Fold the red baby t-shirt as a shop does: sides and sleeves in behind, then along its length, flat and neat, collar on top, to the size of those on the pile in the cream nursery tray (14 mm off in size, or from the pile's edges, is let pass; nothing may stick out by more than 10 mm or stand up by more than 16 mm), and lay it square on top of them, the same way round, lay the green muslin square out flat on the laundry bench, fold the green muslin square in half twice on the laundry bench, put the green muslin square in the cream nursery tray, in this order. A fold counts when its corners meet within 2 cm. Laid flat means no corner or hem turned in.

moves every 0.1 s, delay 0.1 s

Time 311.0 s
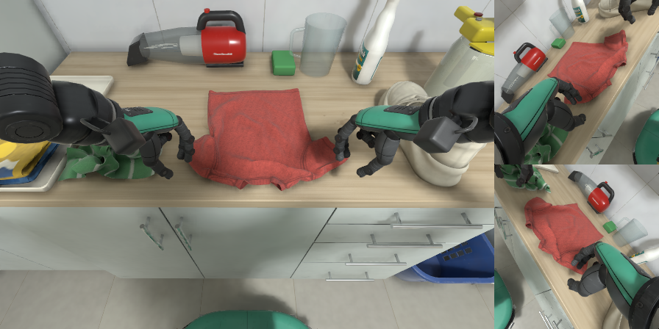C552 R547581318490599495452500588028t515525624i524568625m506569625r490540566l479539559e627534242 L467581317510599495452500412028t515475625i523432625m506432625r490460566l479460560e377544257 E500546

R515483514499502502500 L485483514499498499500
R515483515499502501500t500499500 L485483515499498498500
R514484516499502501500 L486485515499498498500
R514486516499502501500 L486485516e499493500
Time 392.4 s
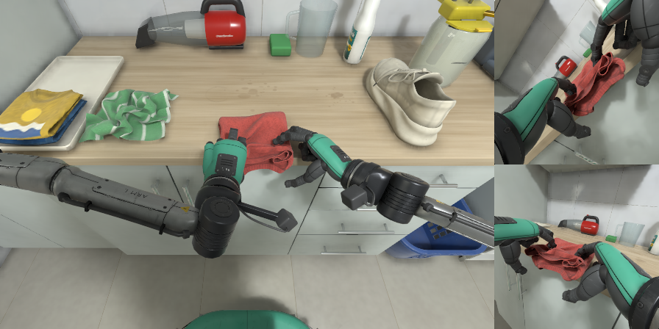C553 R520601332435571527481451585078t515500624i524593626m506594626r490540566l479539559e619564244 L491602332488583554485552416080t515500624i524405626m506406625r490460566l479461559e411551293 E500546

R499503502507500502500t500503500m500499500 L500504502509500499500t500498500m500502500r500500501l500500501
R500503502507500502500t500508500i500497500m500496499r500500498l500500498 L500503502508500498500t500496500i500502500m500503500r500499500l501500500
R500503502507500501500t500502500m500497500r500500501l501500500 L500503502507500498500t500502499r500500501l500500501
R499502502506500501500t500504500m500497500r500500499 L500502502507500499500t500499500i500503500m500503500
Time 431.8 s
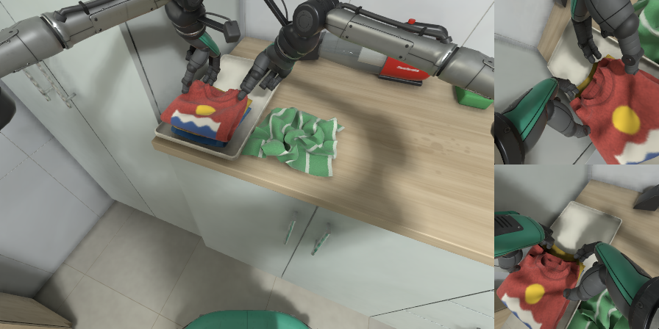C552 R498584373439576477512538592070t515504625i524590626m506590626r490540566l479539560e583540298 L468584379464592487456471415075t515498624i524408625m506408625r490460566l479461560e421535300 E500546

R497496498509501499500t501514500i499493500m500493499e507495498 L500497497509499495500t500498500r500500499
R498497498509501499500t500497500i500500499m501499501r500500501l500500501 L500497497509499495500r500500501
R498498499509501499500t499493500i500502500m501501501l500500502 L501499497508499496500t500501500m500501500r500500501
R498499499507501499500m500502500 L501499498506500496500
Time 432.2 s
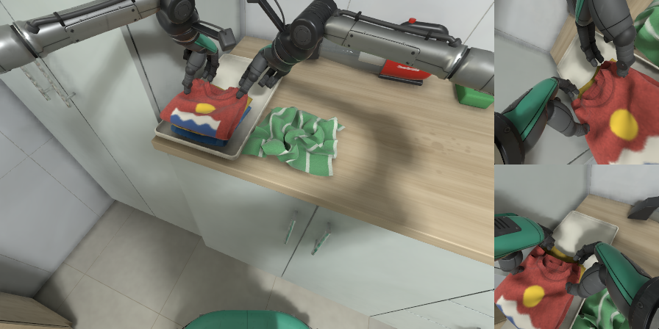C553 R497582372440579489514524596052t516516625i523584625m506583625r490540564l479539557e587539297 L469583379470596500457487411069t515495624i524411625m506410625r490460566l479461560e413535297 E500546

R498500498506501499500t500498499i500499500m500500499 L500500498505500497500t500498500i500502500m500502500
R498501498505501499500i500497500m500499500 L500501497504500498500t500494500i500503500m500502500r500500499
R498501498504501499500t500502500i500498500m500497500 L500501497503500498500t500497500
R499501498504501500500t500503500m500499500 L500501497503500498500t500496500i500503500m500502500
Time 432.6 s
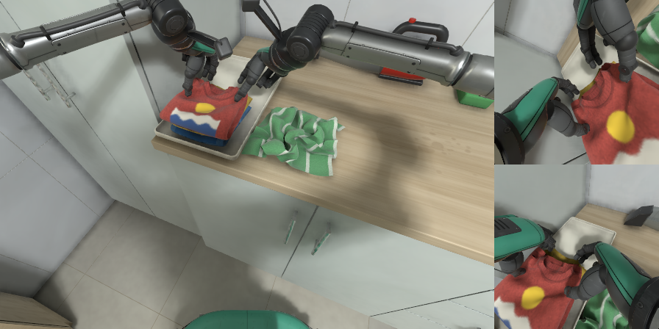C553 R496583372441581497516515598061t515509624i523585625m506585625r490540566l479539559e588539296 L469583378475596508456496410066t515493624i524413625m506412625r490460566l479461560e408537295 E500546

R498502498505500499500t500509500i500497500m500497500r500500499l500500499 L499501496504500498500t500491500i500506500m500506500r500500498l500500498
R499503498506500499500t500503500i500496500m500497500r500500501l500500501 L499502495505501498500t500497500i500504500m500505500r500500501l501500500
R498502497506500499500t500507500m500496500r500500499l500500499 L498502495505501498500t500496500i500505500m500505500r500500501
R498502496506500499500t501513498i500492499m500491498r500500497l500500498 L498502495505501497500i500504500m500505500l500500501
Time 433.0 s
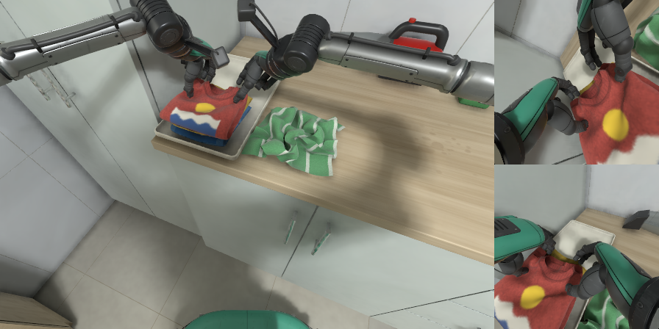C553 R495584372442582504517507598052t515515624i523582625m506582625r490540565l479539559e589540295 L469583377478596514456503410054t515486624i524418625m506417625r490460565l479461559e405538292 E500546

R498502496507500499500t501520497i500490499m500489498l501500497 L498502495505502497500t500494500m500503500r500500499
Rt501518497i500489499m500489498r500500497 L499501496t501486498i499507499m500506499r500500497l500500498
R499500499t500508499m500494500r500500497l501501498 Lt501479496i499510499m500509498
Rt500501501m500496501l501501498 Lt501486497r500500497l501500497
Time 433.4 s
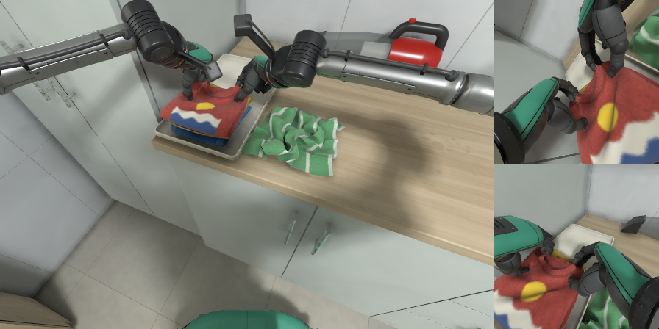C553 R495584371444582511517499599024t516532622i523572625m506571623r490540562l479539557e590542295 L469584375481596521454510412043t515481624i523423625m506422625r490460565l479461559e401540289 E500546

Rt499497501r500500497l500500498 Lt500495500m500504500r500500497
R500500500t499496501r500500497l500500498 Lt500502501m500502501l501499497
Ri500499501r500501498 Lt499504502i501500501r500500497
Rt500497501i500500501r499502500l500501499 Ll500500498
R499500500t500497501r499501502l500500501 Lt499503501r500499498l500499499
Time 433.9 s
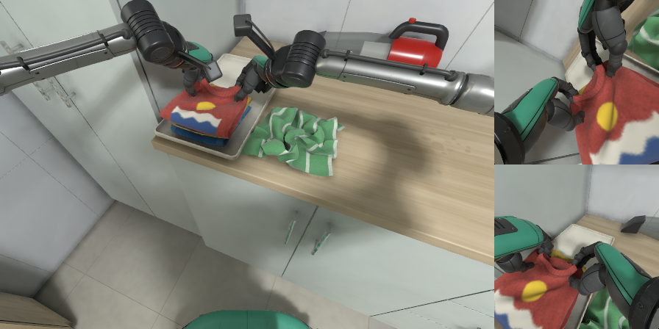C553 R495584371443582511517499599022t515530623i523568625m506567624r491541558l479540553e590542295 L469584375481596521454510412025t516470623i523431625m506430624r490460560l479460555e401540289 E500546

Rl500500502e499496501 Li500501500r500499500
Rm500500501r500500503l500499503 Lm500500501r500499501l500500501
Lt500502501r500500503l500501502
Rr500500502l501500502 Ll500501503
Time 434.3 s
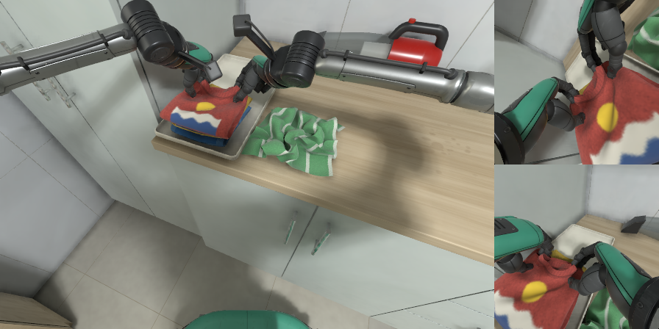C553 R494585371443582511517499599024t515528624i523569625m506567625r490541561l478540556e590541295 L469584375481596521454510412026t515472624i524431625m506430625r490459560l479460554e401540289 E500546

Rr500499502 Lr500500502
Lr500500502
R500500501t500497501i500501500m500502500l500500501 L501499500t500502500i500499500m500499500l500500501
R501500503t499490501i501508500m500509500r500500502 L502499502t500509501i500492501m500492501r500500502l500500501
R501500504500499500500t500482500i501516500m500517500r500500502l500500502 L502499504t500517500i500484500m500485500r500500502l500500502
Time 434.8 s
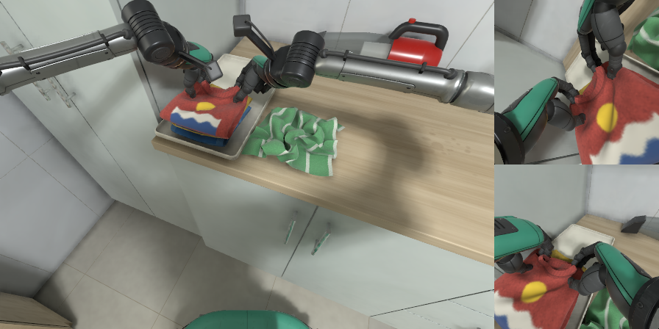C553 R494585371443582511517499599026t515527624i523569625m506568625r490540564l479540558e590541295 L469584375481596521454510412029t515474624i523431625m506429625r490459564l478460557e401540290 E500546

R501500504t500481500i500517500m500518500r500500502 L502500505501501500500t500518500i500483500m500485500
R501499504t500484500m500512500 L503500505m500490499r500500502
R501499505t500488500l500499501 L502499504t500509500
R501500505500499500500t499492499i500501500 L502499504l501501501
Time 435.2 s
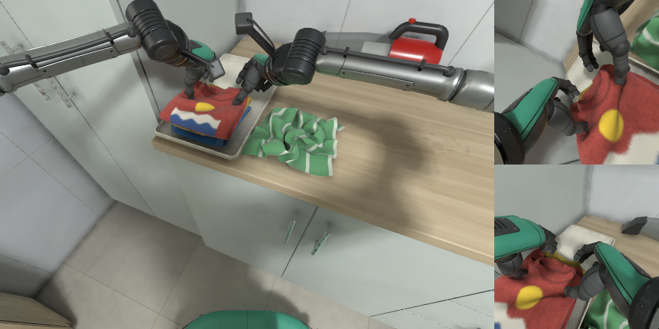C553 R495585373443582510516499599064t515507625i524587625m506587625r490540566l479540559e589541295 L470584377481596522454511412063t515492625i524413625m506414625r490460566l478460559e402540291 E500546

R501500504 L502499504t500505499
R502500504t499498499 L503500504500501500500
R502499505t499500500 L502499505t500501499
R501500505500499500500t500502500 L502499505t500498500
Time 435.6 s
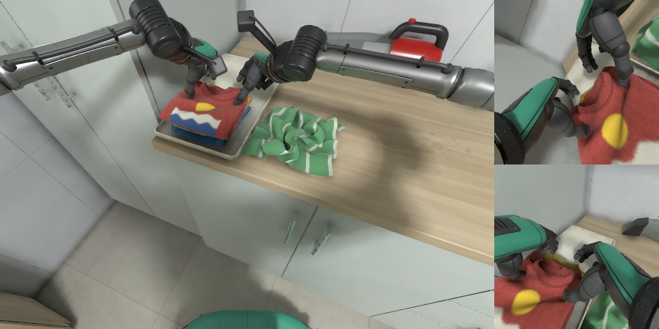C553 R496585375443582510515499599071t515501624i524587625m506587625r490540566l478539560e589541296 L471584379481596522453510412069t515497624i524413625m506413625r491460566l479461560e404540292 E500546

R501500505t500503500 L502499504t500497501
R502500504t500504500 L502500504e504497503
R501499504500499500500t499504501 L503499504500501500500e504496503
R501500505 L503499504t500498500
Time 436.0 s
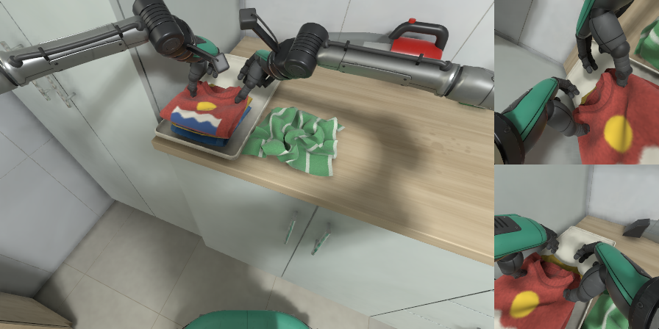C553 R496585377443582509514499599068t515504624i524587625m506587625r490540566l478539560e588541296 L472584381481596522453510413067t515495625i524413625m506413625r491460566l479461560e406539293 E500546

R501500505t499503501 L502500505
R501500504t500503500 L502500505
R502500505500499500500 L502499505500501500500
R502500505 L502499505
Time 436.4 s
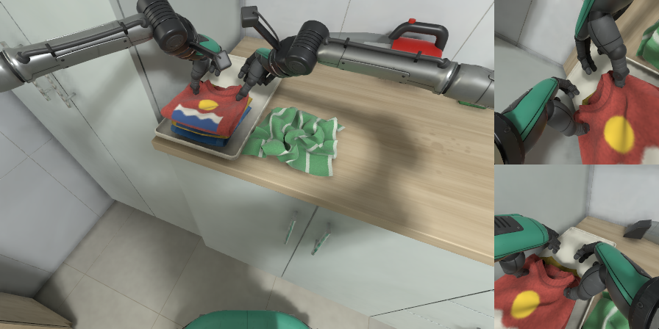C553 R496585379443582508513499599065t515507625i524587625m506587625r490540566l478539560e587541296 L473584383482596521452510413066t515494624i524413625m506413625r491460566l479461560e408539294 E500546

R501500505 L503499504
R501500504 L502500503
hold
hold
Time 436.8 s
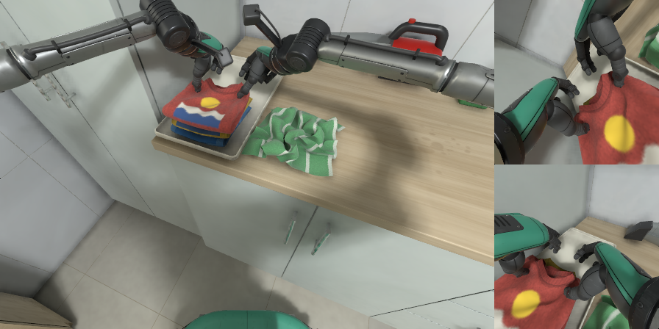C553 R497585381443582508512499599065t515507624i524587625m506587625r490540566l478539560e586541297 L474584385482596522451510413066t515494624i524413625m506413625r491460566l479461560e409539295 E500546

hold
R500496499 L500496500
R500493499 L500493500
R500490499t499500500 L500491499
R500489499t500499500 L499490498
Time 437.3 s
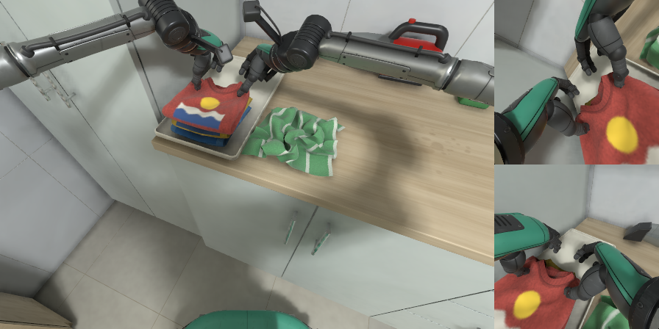C553 R497583381443582508512499599064t515508624i524587625m506587625r490540566l478539560e586540297 L474582385482596522451510413066t515493624i524413625m506413625r491460566l479461560e409539295 E500546

R499489499 L499488498
R499489499 L500488499
R500490499 L500490500
R500492499 L500492499
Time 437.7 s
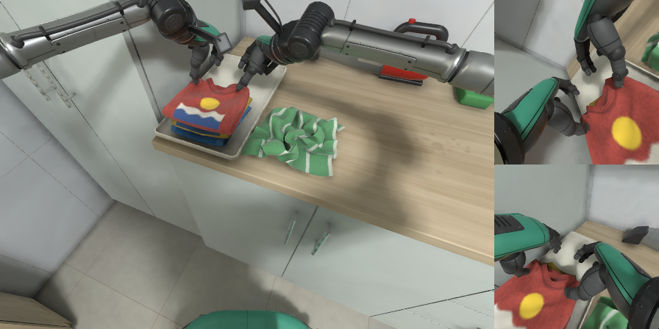C553 R497578381443582508512499599065t515507624i524587625m506587625r490540566l478539560e587538297 L474577385482596522451510413066t515493624i524413625m506413625r491460566l479461560e409537295 E500546

hold
hold
R500499500
Re501496500
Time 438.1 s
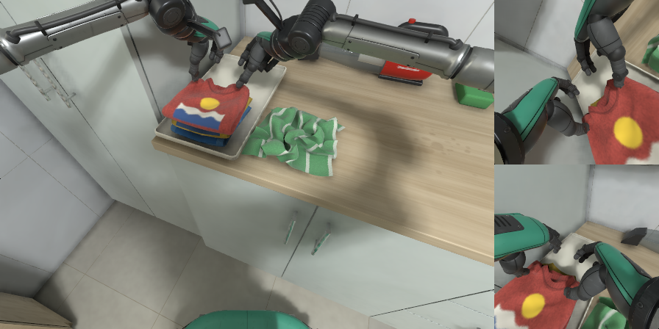C553 R497577380443582508512499599065t515507624i524587625m506587625r490540566l478539560e587538297 L474576384482596522451510413066t515493624i524413625m506413625r491460566l479461560e409536295 E500546

hold
L500499500
hold
hold
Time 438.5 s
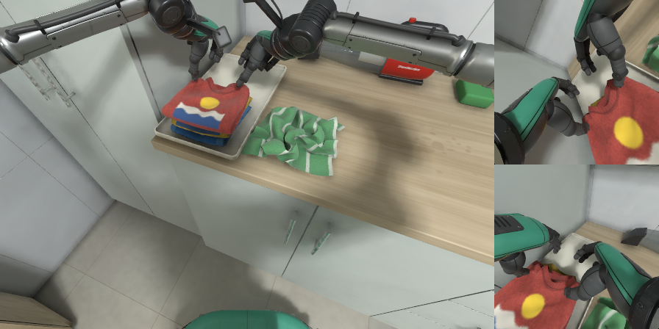C553 R497577380443582508512499599065t515507624i524587625m506587625r490540566l478539560e587536297 L474575384482596522451510413066t515493624i524413625m506413625r491460566l479461560e409536295 E500546

R499500498t500505500i500495500m500494500 L499500498501501499500t500495500i500506500m500506500
R499500497500499500500t500511500i500489500m500489500 L499500497t500489500i500511500m500511500
R499501497t500506500i500493500m500492500 L498501497501501499500t500496500i500502500m500502500r500500499l500500499
R499501497501499500500t500506500i500498500m500498500l501500499 L499501497501501499500t501490499i500504499m500504499r500500498l500500498
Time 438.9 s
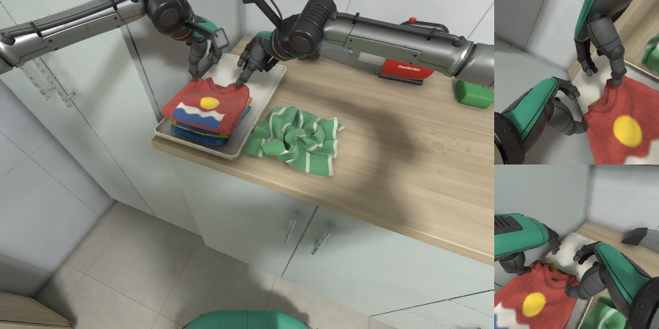C553 R496577380443582507512499599051t515513624i524580625m506580626r490540566l478539560e587536297 L473575384483596523451512414052t515487625i524420625m506420625r491460566l479461560e407536294 E500546

R499501496501499500500t500499500i500498500m500498500l501500500 L499501497501501499500t500499500i500503500m500503500r499500500l500499500
R499501497501499500500t500503500i500496500m500496500 L499501497501501499500t500497500l500500501
R499502497502499500500t500502500i500498500m500498500 L499502497501501500500t500501500i500500501m500501500r500500501l500500501
R499502498502499500500t501511499i500495500m500495499r500500498l500501498 L499502498501501500500t500492499i500503500m500502500r500500499l500500499
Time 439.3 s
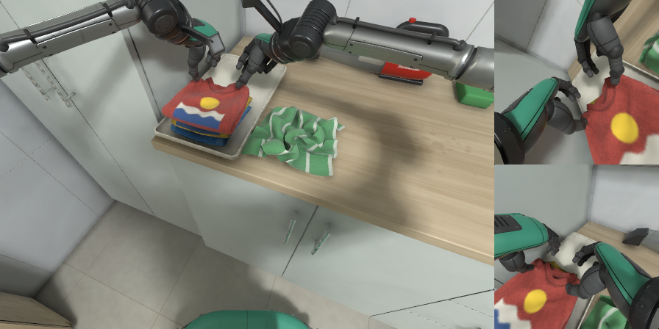C553 R496577378443582508510498599045t515516625i524577626m506576626r490540566l479539560e588537296 L473576383484596525449514415045t515484624i524423625m506423625r490460566l479461560e405537293 E500546

R500502498502499500500t500501500i500499500m500499500r500500501l500501500 L500502498501501499500t500499500i500502500r501500500l500500499
R500502499t500507499i500495499m500495499r500500499l500500499 L500502499t500495500i500504500m500503500r500500499
R500503499501500500500t499497500i500501500m500501500r500500501l500500501 L500503499t500502501i500501500m500501501r500500501l500500501
R500504500502500500500i500501500 L500504500
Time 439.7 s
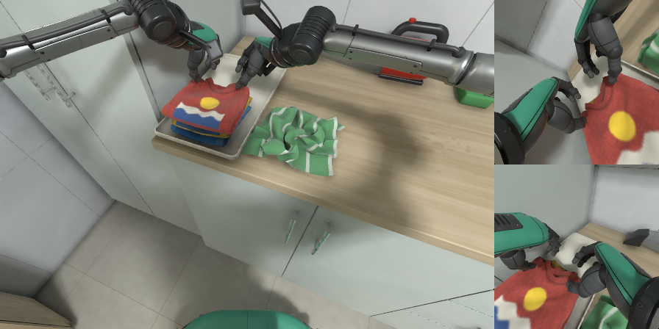C553 R496579378443582509509495599036t515522624i524573625m506573625r490540566l479539559e589538296 L473577382485595526449515416039t515479624i524425626m506425625r490460566l479461559e404538292 E500546

R500505500 L500505500i500499500m500499500
R500506499501500500500 L500506500t500501500e500499500
R500507499 L500507500
R500508499 L500507500
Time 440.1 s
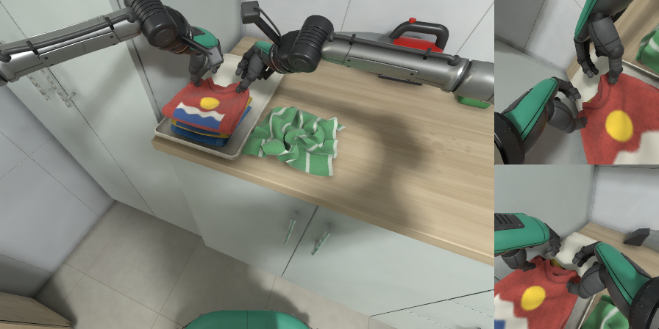C553 R496581378443581511509493599040t515519624i524575625m506575625r490540566l479539560e589539296 L473580382485595526449515416042t515481625i524425626m506424625r490460566l478461560e404538292 E500546

R500508500501500500500 L500509499
R500507500 L500508499
R500505500 L500505499
L500502500
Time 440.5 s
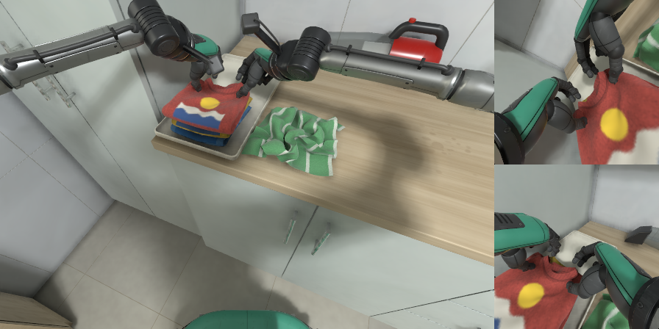C553 R496584378443581512509492599041t515519624i524575625m506575625r490540566l479539560e589541295 L473583382485595526449515416042t515481625i524425626m506424625r490460566l478461560e404540292 E500546

hold
hold
R500500498501500499500t500502500i500497500m500498500 L499500498t500497500i500503500m500502500
R500500496t500503500i500498500m500499500 L498501497499500501500i500502500m500501500r500500499
R499500496502499500500t501510499i500495499m500496499r500500498l500500498 L498501497t500490498i500505499m500504499r500500498l501500498
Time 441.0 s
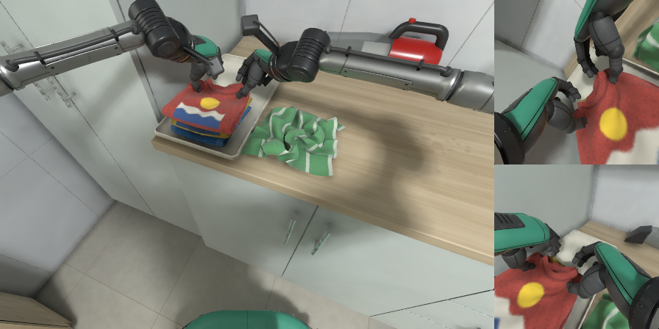C553 R496585378443581512509492599040t515519624i524574625m506574625r490540566l479539560e589542295 L473584382485595526449515416041t515481625i524425626m506425625r490460566l478461560e404540292 E500546

R499500496t500503500i500496500m500496500r499500500l500499500 L498500497499500501500t500496500i500504500m500504500r500500499l501500500
R500500496502500500500t500503500i500496500r500500501 L498500497t500496500i500505500m500504500
R500499497502500500500t499502501i500497501m500496501r500500501 L498500497m500506501r500500501l500500501
R499500496502500500500i500496500m500496500 L498500497500499500500t500497500i500505500m500504500
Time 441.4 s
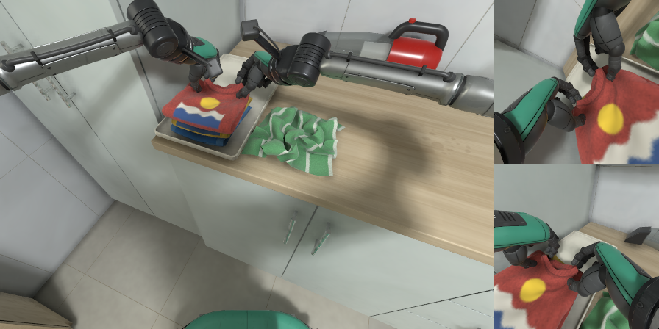C553 R496585376443581514509489599029t516525624i524569625m506570625r490540566l478539559e590542294 L472584381484596525448513415030t515475624i524431625m506429625r490460565l479461559e404540291 E500546

R499500496502500500500t499502500i500495500m500495500 L499500497t500496500i500505500m500506500
R499500496502500500500t500504500i500494500m500495500 L499500497i500505500m500505500
R500500497502500500500t500504500i500495500m500495500 L498500497501500499500t500496500i500505500m500505500
R500500497i500495500m500495500 L498500497t500497500i500505500m500505500
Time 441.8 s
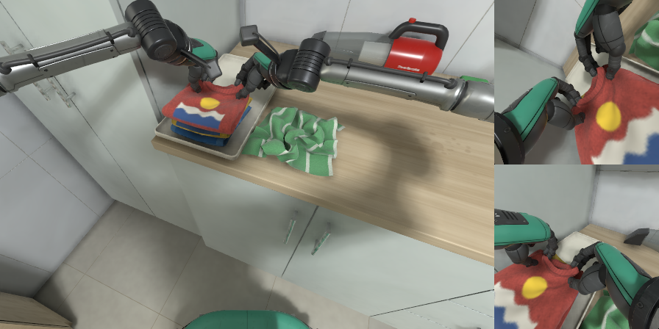C553 R495585375443581516508486599020t515529624i524564625m506565625r490540566l478538559e591543294 L471584379484596524449513415020t515470624i524436625m506435625r490460566l479461560e403540291 E500546

R499500496501500500500t499503500i500494500m500495500 L498500497502500499500t500497500i500505500m500505500
R499500497t499504500i500495500m500495500e501498500 L498500497503500498500t500496500i500506500m500505500
R500500497500501500500i500496500m500495500 L499500497503500498500t500496500i500506500m500505500
R500500498t499504500 L499500498502500499500t500496500i500506500m500505500
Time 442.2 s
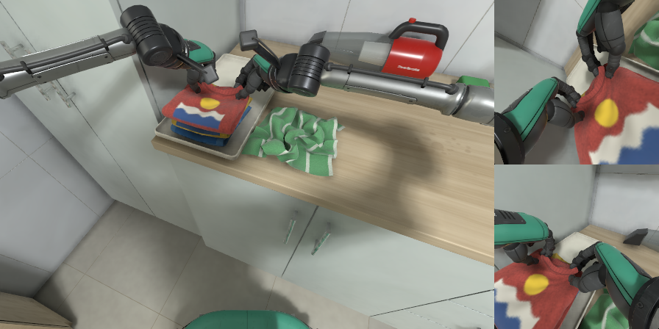C553 R495585373443581518509485598010t516534624i524558626m506559626r490540566l478538559e592544293 L470584378486595527449517415010t515467624i524442626m506441625r490460566l479461560e400541289 E500546

Rt500503499i499497499m500497499 Lt500496500i500507500m500505500
Rt500511497i499493498m499493497r500500498l501501498 Lt500495500i500507499m500506500
Rt501518493i498489496m499490495r500500497 Lt500495500i500507498m500506499
Rt501519493i498489496m499489495r500500497l501501497 Lt500494499m500506499
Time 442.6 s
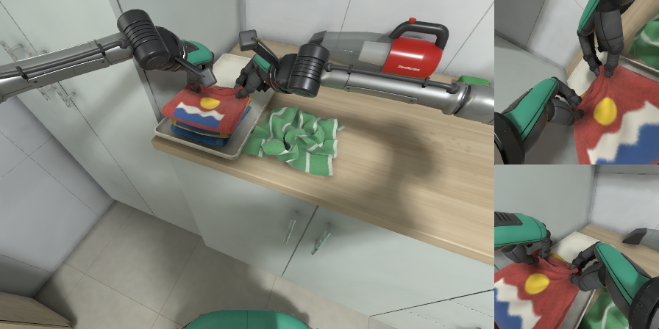C553 R495585373444581518509485598005t516536624i523555625m506557626r490540566l479539559e592543293 L470584378487595529450519416002t515464625i525448626m506446626r490460566l479461560e399541288 E500546

Rt501518493r500500497 Lt500494499i499504499
Rr500500497l501500498 Lt501488496i497506498m499505497r500500499l500500499
Rr500500497l500500498 Lt502480493i496509496m499509495r500500497l500500497
Rt501518493r500500497l500500498 Lt503475490i495512495m499511493l501500497
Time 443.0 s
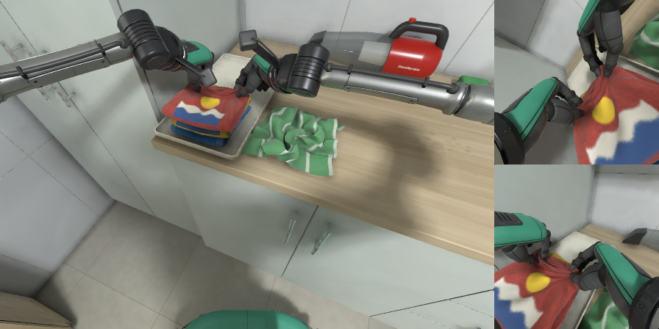C553 R495585373444581518509485598001t516538624i524554625m506555625r490540562l479540556e592543293 L470584378487595529450519416000t514463625i525450626m506449626r490460566l479461559e399541288 E500546

Rl500500498 Lm499511494r500500497
Rr500501497l500501498 Lr500500497l501499497
Rl500501498 Li497512495
Rl500501498 Lt503477491r500500497
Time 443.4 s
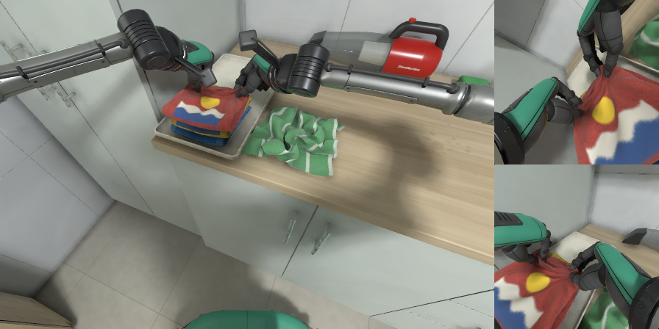C553 R495585373444581518509485598001t516538624i524554625m506555625r490540558l479540553e592543293 L470584378487595529450519416000t514462625i523450626m506449626r490460562l479460555e399541288 E500546

Rr500501498 Lr500500497l500500498
Rl500501499 Ll500500498
Rr500501499 Lr500499497l500500498
Rr499502499 Ll500499498
hold
Lr499499499
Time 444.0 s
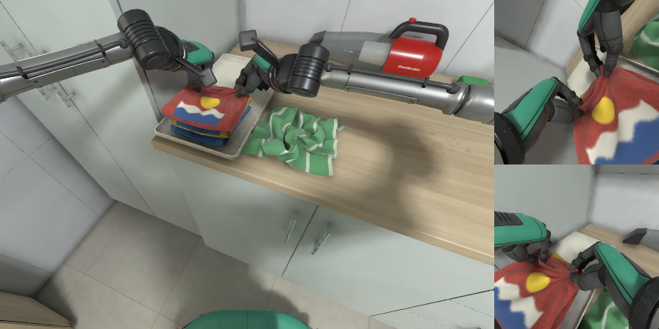C553 R495585373444581518509485598001t516538624i524554625m506555625r490542556l478542551e592543293 L470584378487595529450519416000t514462625i525452625m506449626r491459557l479459552e399541288 E500546

L499501501l500499499
Lr499499499
Lr500498499
L500500500
hold
R500499500 L500499500
R500497500499500500500 L500496501499500500500
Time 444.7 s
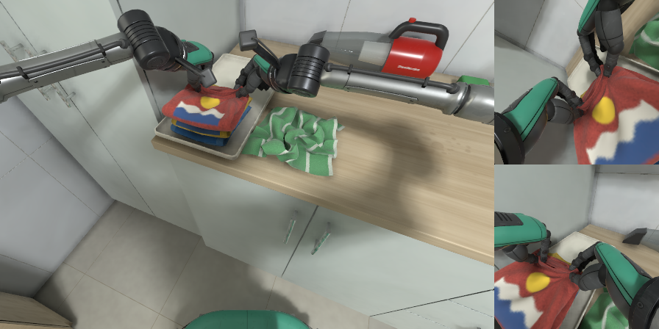C553 R495585373444581518509485598001t516538624i524554625m506555625r490543556l478542551e592543293 L470584378487595529450519416000t514462625i525452625m506449626r490457556l478458551e399541288 E500546

R500494501497500501500 L501494502498500501500
R501493502497500501500 L501493503497500501500
R501493502497500502500 L501493504497500501500i495510496
R501494502496500502500 L502494504497500501500
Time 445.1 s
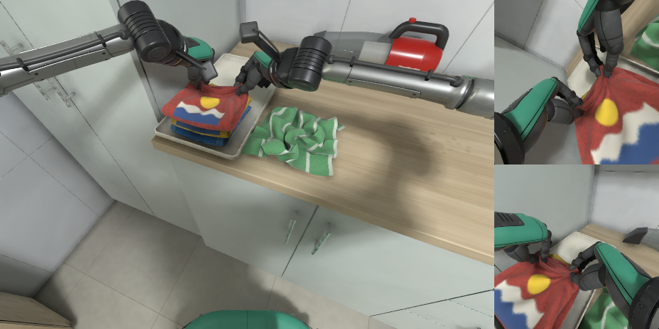C553 R495583373443581515509488599001t516538624i524554625m506554625r490543556l478542551e592542294 L470583379486595526449516415000t514462625i525452625m506449626r490457556l478458551e401540289 E500546

R502496503495500502500 L502496504496500502500
R502498503494500502500 L502498505495500502500
R502499504493500502500 L502499506495500503500
R501500504493500503500 L502500506494500503500
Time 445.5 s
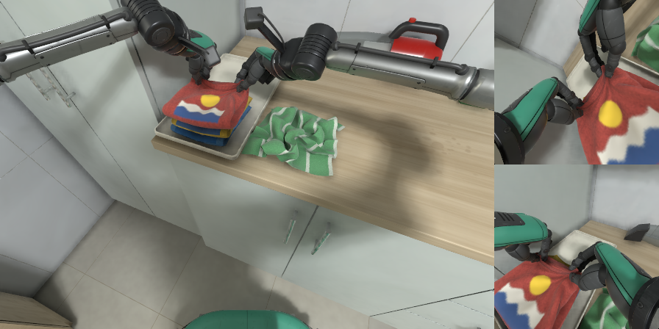C553 R496581374440580509510496599001t516538624i524554625m506554625r490543556l478542551e591540294 L471581380484597520449509414000t514462625i524451625m506449626r490457556l478458551e404538292 E500546

R502500504494501503500 L503500506494500503500
R502501503494500502500 L503500506495500502500
R502500503494500502500 L502501505495500502500
R501500502495500502500 L502501504496500502500
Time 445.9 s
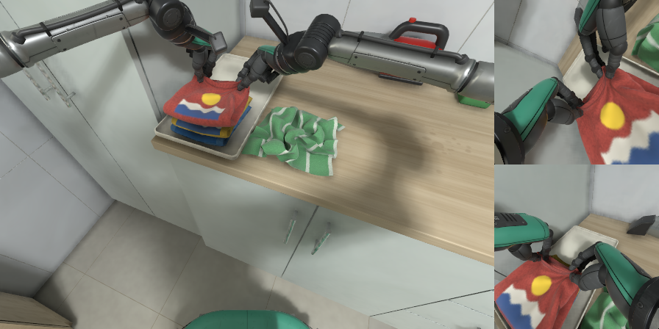C553 R496582375437578502510506599001t516538624i524553625m506554625r490543556l478542551e590540295 L472581383480597512449500414000t514462625i524451625m506449626r490457556l478458551e410537296 E500546

R500501501 L502500502e507495504
R501501500499500501500 L501500501499500500500
hold
R500500500
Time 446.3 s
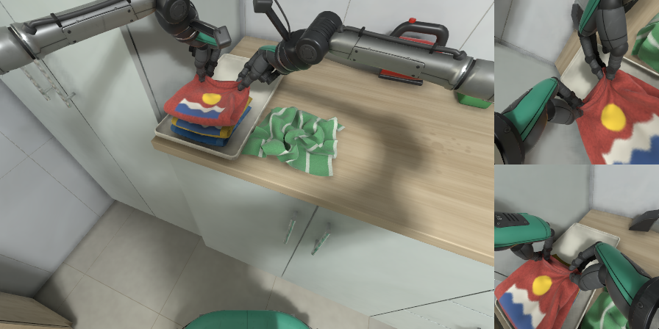C553 R497582376435576498510511599001t516538624i524553625m506554625r490543556l478542551e589540295 L473582384478597508449495414000t514462625i524451625m506449626r490457556l478458551e413536297 E500546

hold
hold
hold
R500501499 L500502500
R500503499 L500504500
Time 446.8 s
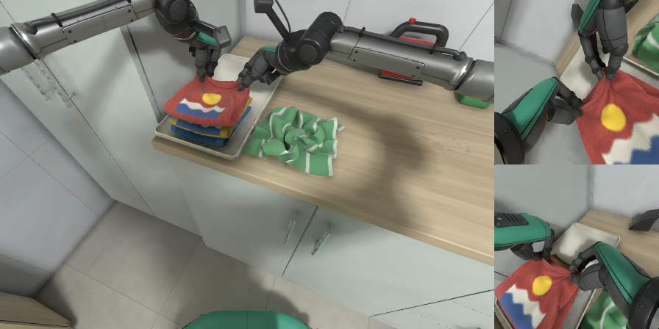C553 R497582376435576498510511599001t516538624i524553625m506554625r490543556l478542551e589540295 L473582384478597508449495414000t514462625i524451625m506449626r490457556l478458551e413536297 E500546

R501505500 L500505500
R501505500 L499505500
R500505500e499498501 L499505499
R500504500500500499500 L500505500500500501500
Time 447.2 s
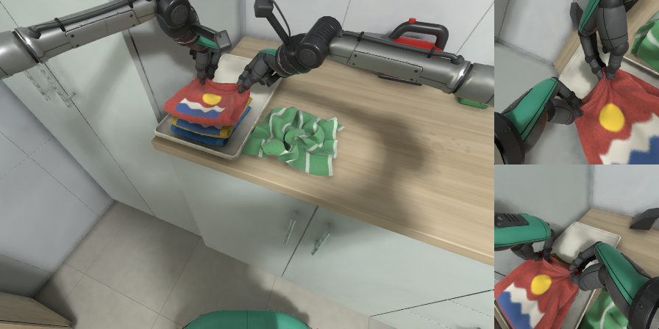C553 R497584376435576498510511599001t516538624i524553625m506554625r490543556l478542551e589541295 L473584384478597508449495414000t514462625i524451625m506449626r490457556l478458551e413537297 E500546

R499502502499500495500t501513495i498494497m500495497r500499502l500500501 L502503501501500502500t503483494i498506498m500506496r500501502l500501501
R500501504497500492500t500504498i499500499m500500499r500498506l501498505 L503501502502501503500t502491497i500500499m501501498r500502506l501502505
R500500505t499494500i500509500m500508500r500499506 L502500503t501503500i500492500m501492500r500504507l500501506
R500500504499500498500t499496501i500505501m500505501r500499508l501498506 L501500504501501501500t501499500i500495500m500497500r500502507l501502507
